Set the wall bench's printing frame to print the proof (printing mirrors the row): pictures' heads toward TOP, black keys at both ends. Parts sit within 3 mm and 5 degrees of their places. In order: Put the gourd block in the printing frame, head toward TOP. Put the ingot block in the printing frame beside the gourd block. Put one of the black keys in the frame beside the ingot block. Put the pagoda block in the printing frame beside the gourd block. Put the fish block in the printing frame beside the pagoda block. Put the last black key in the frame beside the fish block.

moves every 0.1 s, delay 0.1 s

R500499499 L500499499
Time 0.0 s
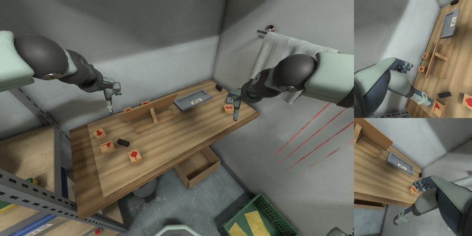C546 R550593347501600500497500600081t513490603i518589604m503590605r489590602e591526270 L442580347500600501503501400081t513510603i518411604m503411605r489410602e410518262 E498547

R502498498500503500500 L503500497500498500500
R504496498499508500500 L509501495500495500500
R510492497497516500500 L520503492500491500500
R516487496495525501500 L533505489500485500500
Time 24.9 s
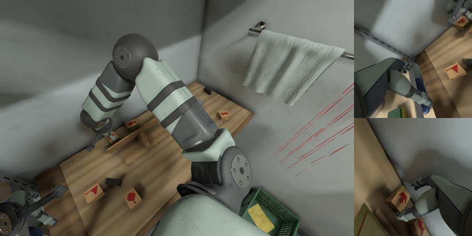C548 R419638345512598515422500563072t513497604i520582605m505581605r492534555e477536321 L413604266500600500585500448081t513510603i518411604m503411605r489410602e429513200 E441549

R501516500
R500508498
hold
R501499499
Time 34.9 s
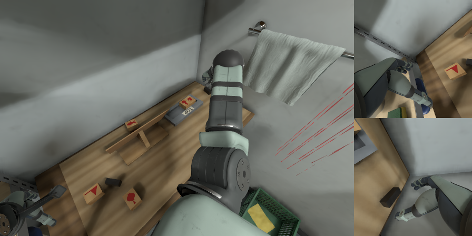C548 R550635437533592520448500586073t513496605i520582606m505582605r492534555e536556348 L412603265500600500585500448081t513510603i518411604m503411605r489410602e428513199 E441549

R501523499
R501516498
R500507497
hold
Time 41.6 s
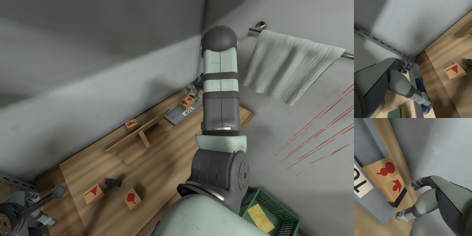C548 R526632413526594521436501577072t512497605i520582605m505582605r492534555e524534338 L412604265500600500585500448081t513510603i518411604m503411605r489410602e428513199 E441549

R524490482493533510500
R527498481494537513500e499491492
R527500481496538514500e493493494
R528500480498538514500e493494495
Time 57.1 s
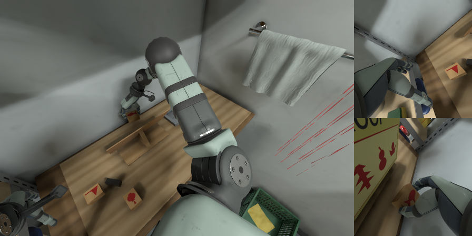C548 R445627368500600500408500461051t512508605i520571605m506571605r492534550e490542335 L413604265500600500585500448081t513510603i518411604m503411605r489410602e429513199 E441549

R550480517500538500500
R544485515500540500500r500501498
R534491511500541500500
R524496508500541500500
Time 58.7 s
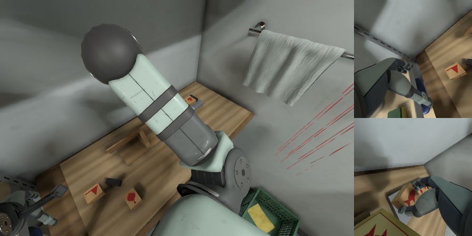C548 R483625382501600500557499582050t513508605i520571605m506571605r492535547e472529307 L413604266500600500585500448081t513510603i518411604m503411605r489410602e429513200 E441549

R511505503500542501500
R511504503500542500500
R512504503500542500500
R512504502500542500500
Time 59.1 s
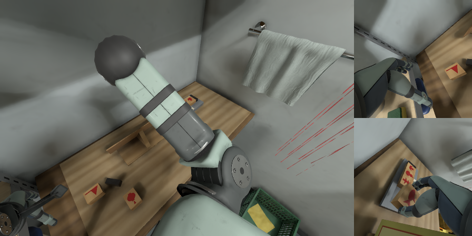C548 R488627383500600501595500532050t513508605i520571605m506571605r492535547e473536316 L413604266500600500585500448081t513510603i518411604m503411605r489410602e429513200 E441549

R512504502500541500500
R512504502499541500500t501527495i499486499r500501499
R512504503499542500500
R511504502500539500500
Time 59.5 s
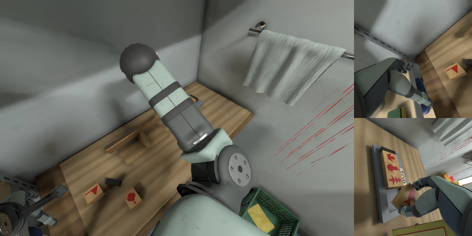C548 R493630385501600500595499469051t513508605i520571605m506571605r492536547e479544330 L413604266500600500585500448081t513510603i518411604m503411605r489410602e429513199 E441549

R510503502500535500500
R508502501500528500500
R506501500500519500500
R503500498500511501500
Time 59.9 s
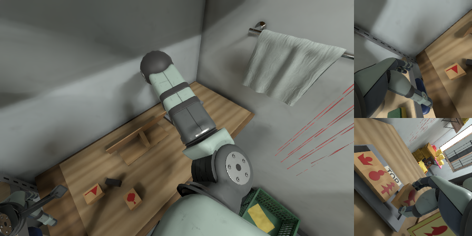C548 R496631386501600500573499432051t513508605i520571605m506571605r492536546e486551338 L413603265500600500585500448081t513510603i518411604m503411605r489410602e429513199 E441549

R501499498
R500499498500501500500
hold
hold
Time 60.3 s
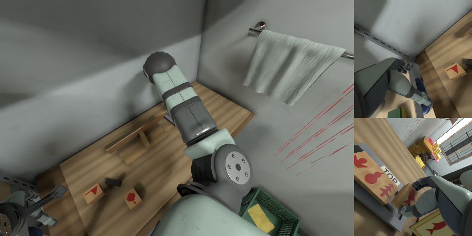C548 R496632386501600500570499428051t513508605i520571605m506571605r492536546e487552339 L413604265500600500585500448081t513510603i518411604m503411605r489410602e429513199 E441549

R499505499501499500500
R498511499501499499500
R499514498501500499500
R500514499
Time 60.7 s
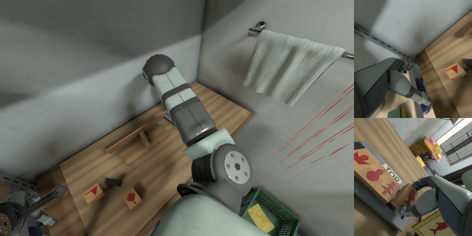C548 R496635386502600501570499429051t513508605i520571605m506571605r492536546e486554339 L413604265500600500585500448081t513510603i518411604m503411605r489410602e429513199 E441549

R501512499
R501509498
R501507498
R501506499
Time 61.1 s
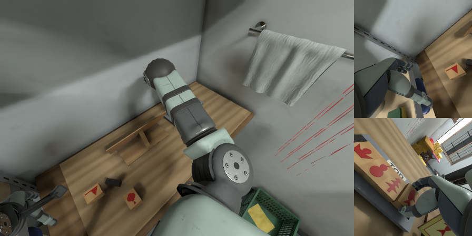C548 R496640386502600501570500429051t513508605i520571605m506571605r492536546e487557340 L413604265500600500585500448081t513510603i518411604m503411605r489410602e429513199 E441549

R501506499
R501505499
R501502499
hold
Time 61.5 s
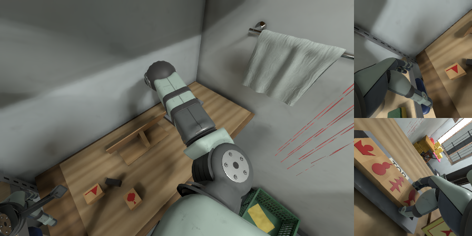C548 R496643387502600501570500429050t513508605i520571605m506571605r492536546e487559341 L413604265500600500585500448081t513510603i518411604m503411605r489410602e429513199 E441549

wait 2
Rt500514499i500493500m499493499
Rt501500500i500499500m500499500
Rt500499500i500501500m500501500
hold
Rt500501500i500501500m500501500
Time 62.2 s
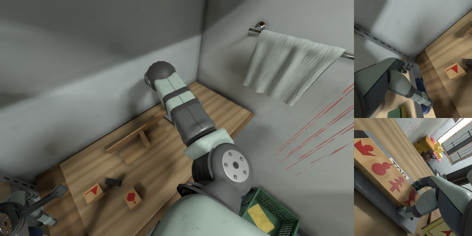C548 R496643387502600501570500429054t513505605i520572605m505572605r492536546e487559341 L413604266500600500585500448081t513510603i518411604m503411605r489410602e429513200 E441549

Rt500499500i500501500m500501500
Rt500495500i500505500m500505500
Rt500491500i500508500m500508500r500499504
Rt500492500i500508500m500508500
Rr500499504
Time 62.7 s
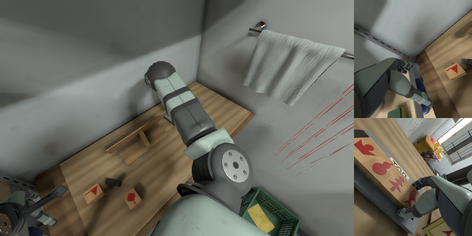C548 R496643387502600501570500429067t513499605i520579606m505579605r492536548e487559341 L413604265500600500585500448081t513510603i518411604m503411605r489410602e429513199 E441549

Rt500499500r500499505
hold
R500495499r500499504
R500487498
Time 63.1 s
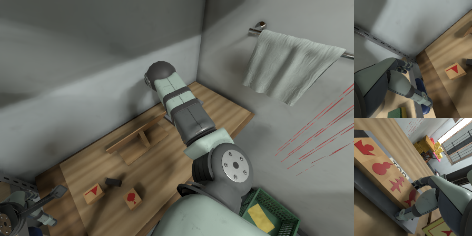C548 R496643387502600501570500429073t513497605i520582605m505582605r492534554e487559341 L413604265500600500585500448081t513510603i518411604m503411605r489410602e429513199 E441549

R501473496
R503458493
R506449485
R509448476
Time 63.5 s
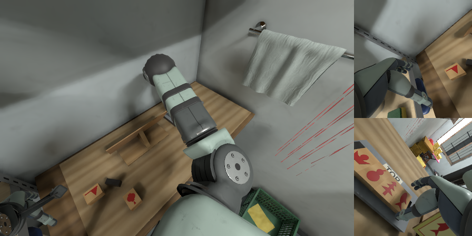C548 R496632385501600501570500429073t513497605i520582605m505582605r492534555e487551338 L413604265500600500585500448081t513510603i518411604m503411605r489410602e429513199 E441549

R512449470
R513450467
R510453464499500500500
R506456461499499501500e504462459
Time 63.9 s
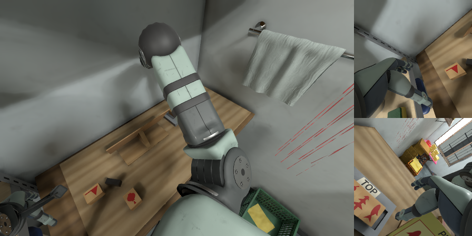C548 R501607372501600501570500429073t513497605i520582605m505582605r492534555e490526323 L413604266500600500585500448081t513510603i518411604m503411605r489410602e429513199 E441549

R497466456498497501500
R485479451498495501500
R474493450497494501500
R468505452497493502500
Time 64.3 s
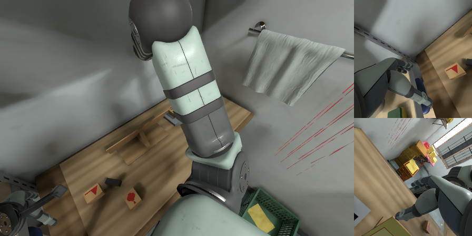C548 R497595353499600499574500433073t513497605i520582605m505582605r492534555e494513306 L413603266500600500585500448081t513510603i518411604m503411605r489410602e428513200 E441549

R465512455497493502500
R464513456497493502500
R465513455497492502500
R465512454496492502500
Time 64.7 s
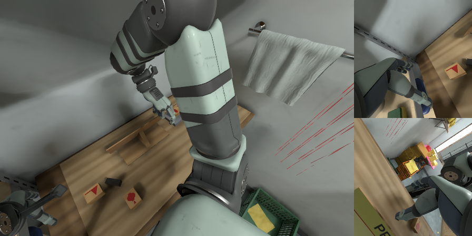C548 R481600333497600495582500442073t513497605i520582605m505582605r492534555e500512307 L413603266500600500585500448081t513510603i518411604m503411605r489410602e429513200 E441549

R464513454496493502500e495508514
R463514455497492503500
R463517457497491502500
R462522460496490502500
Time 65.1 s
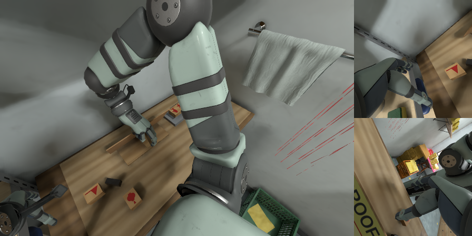C548 R467605316495599491587500452073t513497605i520582605m505582605r492534555e498514311 L413604266500600500585500448081t513510603i518411604m503411605r489410602e429513200 E441549

R462528465496488502500
R462532470496486502500
R463535474497486502500
R466535477497486501500
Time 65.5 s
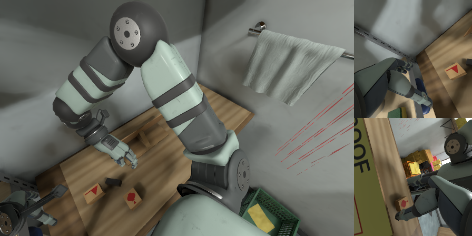C548 R450617301495599485595499468073t513497605i520582605m505582605r492534555e481524311 L413604266500600500585500448081t513510603i518411604m503411605r489410602e429513200 E441549

R474529482498488501500
R483519489499492501500
R491510495499496501500
hold
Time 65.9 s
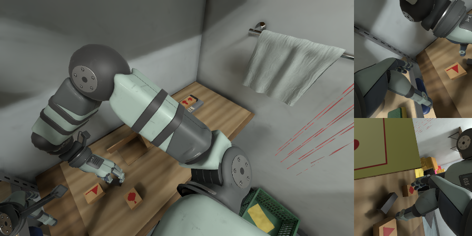C548 R437630293498598481599499486073t513497605i520582605m505582605r492534555e465535302 L413604266500600500585500448081t513510603i518411604m503411605r489410602e429513200 E441549

hold
hold
hold
R501499499
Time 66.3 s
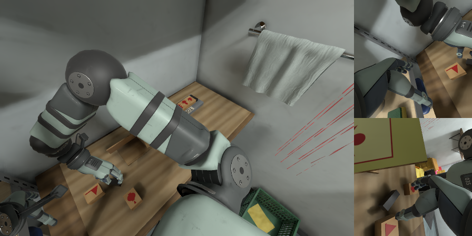C548 R437631293498598480599500486073t513497605i520582605m505582605r492534555e465535302 L413604266500600500585500448081t513510603i518411604m503411605r489410602e429513200 E441549

R501500499
R500506501
R498514503
R497522503
R498527502500501500500
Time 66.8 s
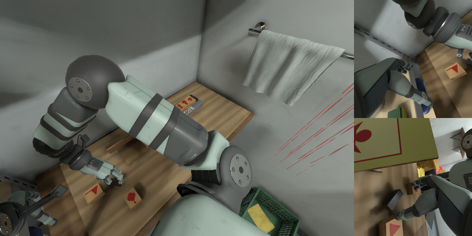C548 R436636294498598480599500486073t513497605i520582605m505582605r492534555e462540303 L413604266500600500585500448081t513510603i518411604m503411605r489410602e429513200 E441549

R499524501
R501517500
R501508500
hold
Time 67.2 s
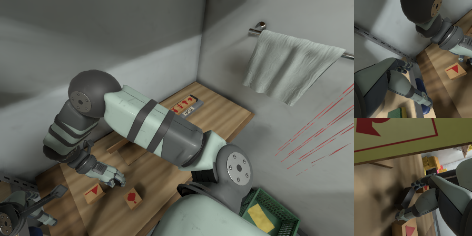C548 R436644294498598480599499485073t513497605i520582605m505582605r492534555e460545303 L413604266500600500585500448081t513510603i518411604m503411605r489410602e429513200 E441549

hold
hold
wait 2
R502499500
hold
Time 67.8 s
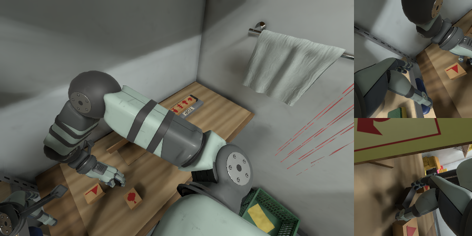C548 R436644294497598480599500485073t513497605i520582605m505582605r492534555e459545304 L413604266500600500585500448081t513510603i518411604m503411605r489410602e429513200 E441549

R502500500
R501500500
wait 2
Rt500503500i500497500m500497500
Rt500504500i500495500m500495500
Rt500504500m500495500
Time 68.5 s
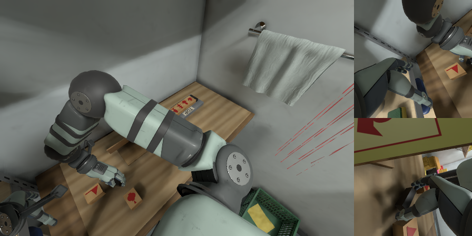C548 R436644294497598480599500485072t513497605i520581605m505581605r492534555e459545304 L413604266500600500585500448081t513510603i518411604m503411605r489410602e429513200 E441549

Rt500504500i500496500m500495500
Rt500504500i500496500m500495500
Rt500504500i500495500m500495500
Rt500504500i500496500m500495500
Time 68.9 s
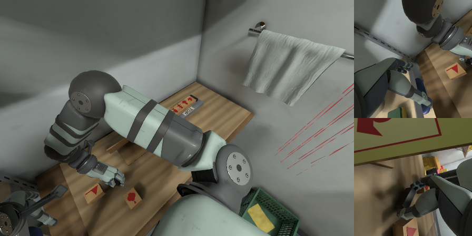C548 R436644294497598480599500485059t513503605i520575605m505574605r492534555e459545304 L413604266500600500585500448081t513510603i518411604m503411605r489410602e429513200 E441549

Rt500504500i500495500m500495500
Rt500504500i500495500m500495500
Rt500499500i499500500m500499500
Rt500510500i499497500m500496499r500500499
Rt501521498i499492499m500492498r500500497
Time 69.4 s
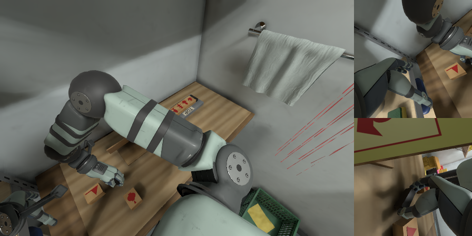C548 R436644294497598480599500485054t513504605i520571605m505570605r492534555e459545304 L413604266500600500585500448081t513510603i518411604m503411605r489410602e429513200 E441549

Rt501528496i499488499m500488497
hold
R501495500t501527495i499486498m499486497r500500498
R501487500r500500498
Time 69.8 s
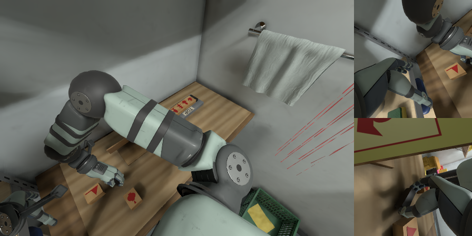C548 R436644294497598480599500485051t513507605i519570605m506570605r492534553e459545304 L413604266500600500585500448081t513510603i518411604m503411605r489410602e429513200 E441549

R503473500r500500498
R507458502500501501500
R516451506500503500500m500486497r500500498
R527452512500505500500
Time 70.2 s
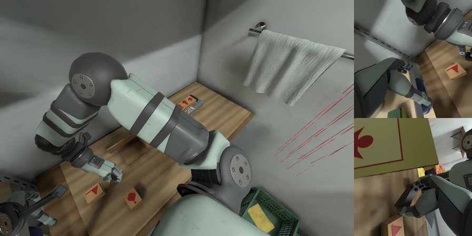C548 R439628296496598481599500483051t513507605i519570605m505570605r492534550e468533305 L413604266500600500585500448081t513510603i518411604m503411605r489410602e429513200 E441549

R535455517500506500500e540464509
R539457519500507499500i500487499r500501498e544466507
R541459520500508499500e545471504
R540461521500508499500
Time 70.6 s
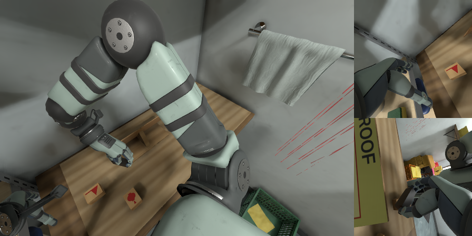C548 R452611302495598481597500474051t513507605i520570605m505570605r492535548e482521308 L413604266500600500585500448081t513510603i518411604m503411605r489410602e429513200 E441549

R538464527501509500500
R536470535501509500500r500501499
R531480543500509499500
R524489550500510499500
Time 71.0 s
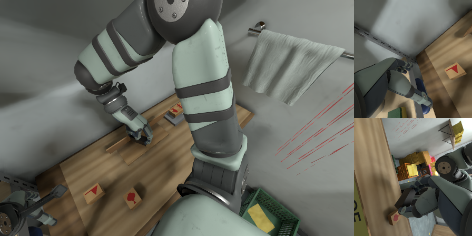C548 R469597316492598482592501461050t513507605i520570605m505570605r492536547e500511305 L413603266500600500585500448081t513510603i518411604m503411605r489410602e428513200 E441549

R520496555501510499500
R518500557501509499500
R517501557501509500500
R518501556501509500500
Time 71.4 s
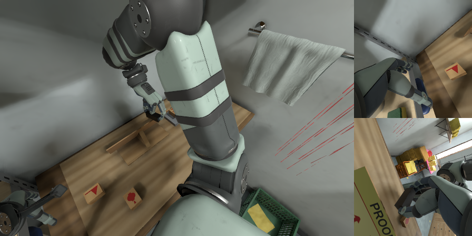C548 R478595340490598483585500448050t513507605i520570605m505570605r492536547e495512305 L413604266500600500585500448081t513510603i518411604m503411605r489410602e429513200 E441549

R519501556501509499500
R518502556501509499500
R516508554501509500500
R516518550501509500500e504536543
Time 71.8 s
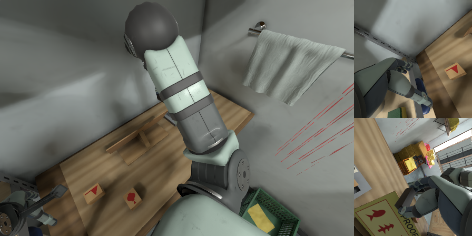C548 R486597368488598485576499435050t513507605i520570605m505570605r492536547e487527322 L413603266500600500585500448081t513510603i518411604m503411605r489410602e429513200 E441549

R513532539500507500500
R508546524500504500500
R503554510
R501554502
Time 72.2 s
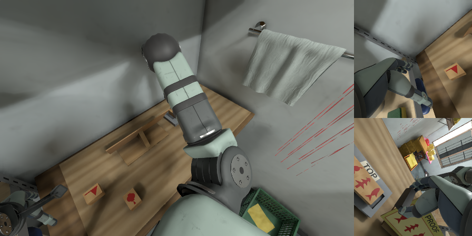C548 R490616380487598485571499429050t513507605i520570605m505570605r492536547e489542335 L413603265500600500585500448081t513510603i518411604m503411605r489410602e428513199 E441549

R500545498
R500531498501501501500
R500516499
R501505498
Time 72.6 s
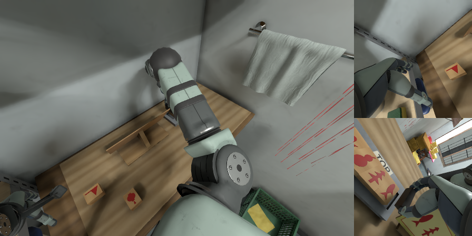C548 R490631381487598486570500429050t513507605i520570605m505570605r492536547e491550340 L413603265500600500585500448081t513510603i518411604m503411605r489410602e429513199 E441549

hold
R500498498
hold
hold
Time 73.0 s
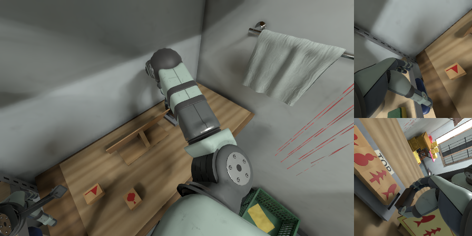C548 R490631381487598486570500429050t513507605i520570605m505570605r492536547e491550340 L413603265500600500585500448081t513510603i518411604m503411605r489410602e429513199 E441549

hold
hold
R500499497
hold
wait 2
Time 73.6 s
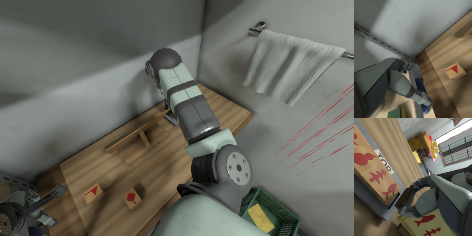C548 R490631380487598486570500429050t513507605i520570605m505570605r492536547e491550340 L413603265500600500585500448081t513510603i518411604m503411605r489410602e429513199 E441549

R501505499500499500500
R501511499
R501511499
R501510499500500499500
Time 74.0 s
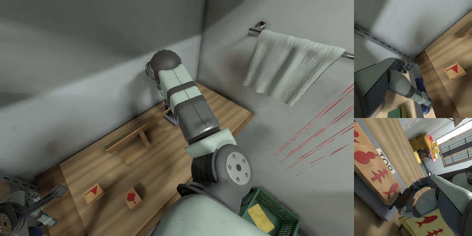C548 R490635381487598486571499430050t513507605i520570605m505570605r492536547e491552341 L413603265500600500585500448081t513510603i518411604m503411605r489410602e429513199 E441549

R501508499
R501508499
R500507499
R500505499
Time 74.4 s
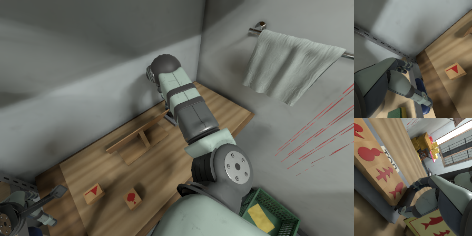C548 R491639381488598486571499430050t513507605i520570605m505570605r492536547e490556342 L413603265500600500585500448081t513510603i518411604m503411605r489410602e429513199 E441549

R501505498
R501505498
R501505499
R500505499
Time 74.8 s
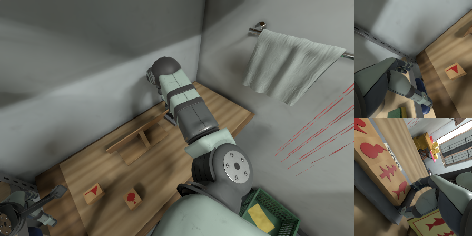C548 R491642381488598486571499430050t513507605i520570605m505570605r492536547e490557342 L413603265500600500585500448081t513510603i518411604m503411605r489410602e429513199 E441549

R500503498
R501501498
hold
hold
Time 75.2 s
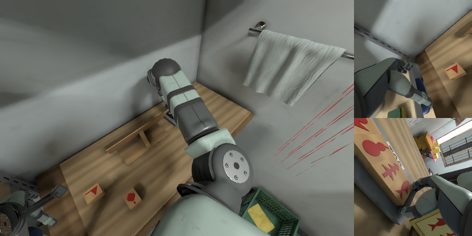C548 R491643381488598486571499430051t512507604i520570605m505570605r492536547e490558343 L413603266500600500585500448081t513510603i518411604m503411605r489410602e429513199 E441549

Rt501514499i499493500m500493499
Rt501500500i500500501m500499500
Rt500499500i500501500m500501500
hold
Rt500501500i500501499m500501500
Rt500499500i500501500m500501500
Rt500496500i500505500m500505500
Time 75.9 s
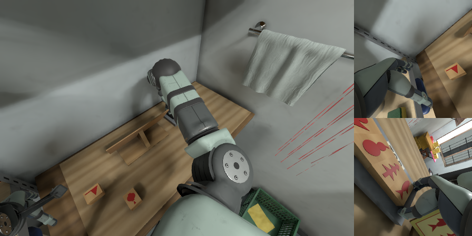C548 R491643381488598486571499430055t512504604i520572605m505572605r492536547e490558343 L413603265500600500585500448081t513510603i518411604m503411605r489410602e429513199 E441549

Rt500492500i500508500m500508500r500499504
Ri500509500m500509500r500499505
Rr500500505
Rt500499500i500502500r500499505
